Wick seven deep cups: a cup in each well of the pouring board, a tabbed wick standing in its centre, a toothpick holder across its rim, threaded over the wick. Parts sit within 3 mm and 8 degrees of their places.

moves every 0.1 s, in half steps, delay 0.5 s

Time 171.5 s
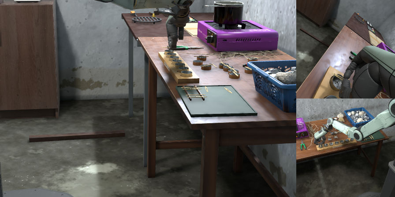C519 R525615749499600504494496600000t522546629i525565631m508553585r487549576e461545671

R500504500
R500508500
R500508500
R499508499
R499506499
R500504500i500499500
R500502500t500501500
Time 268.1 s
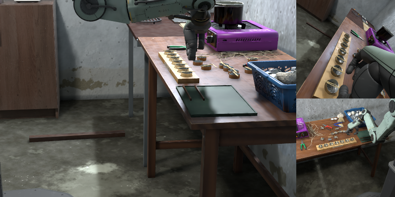C519 R536605666501600504503496600021t522528629i523585631m508552589r487549580e455555636

R494486500500524500500t501489502i500513502
R494486500500524500500t503489501i500512501
R494486500499526501500t498488500i500508501
R492488500497524500500t498488499i500509499
R489488500499524499500t497490498i500508498
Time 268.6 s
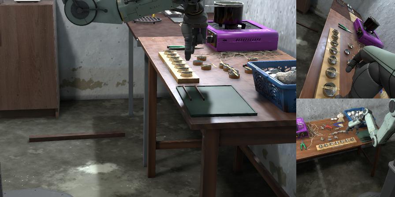C519 R536600666501600503527497596046t520511647i520600648m508552589r487549580e448559636

R490488498500524500500
R489490497499524501500t500498499
R487492498499524501500
R484492501499524501500
R483492500500524500500
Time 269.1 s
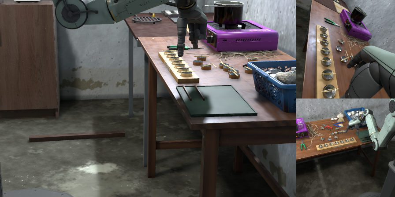C519 R534596666501600502549498587075t520492649i519619650m508552589r487549580e440562637

R482494498500524500500
R482496498499524501500
R480496500499524501500
R480498500500520500500
R482500498500514500500
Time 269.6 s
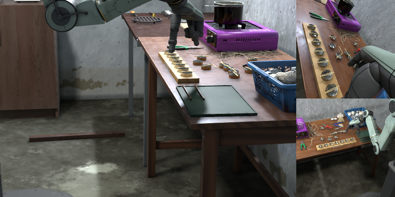C519 R531593665500600501568499573082t519487647i519625648m508552589r487549580e432564638

hold
hold
hold
R500500500
hold
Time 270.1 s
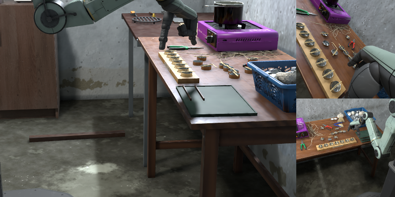C519 R525592665500600500583500556082t519487647i519625648m508552589r487549580e423566638

hold
hold
hold
hold
hold
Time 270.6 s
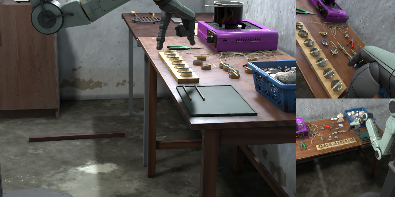C519 R524592665500600500584500554082t519487647i519625648m508552589r487549580e422566638

hold
hold
hold
hold
hold
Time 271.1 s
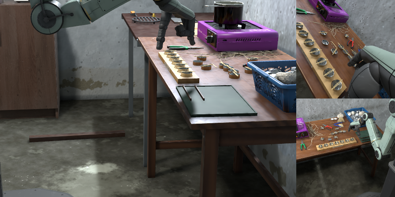C519 R524592665500600500584500554082t519487647i519625648m508552589r487549580e421566638

hold
hold
hold
hold
hold
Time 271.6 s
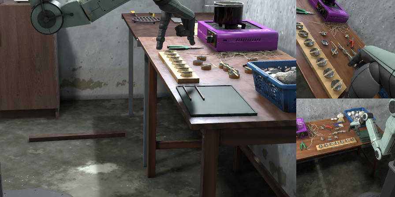C519 R524592665500600500584500554082t519487647i519625648m508552589r487549580e421566638

done
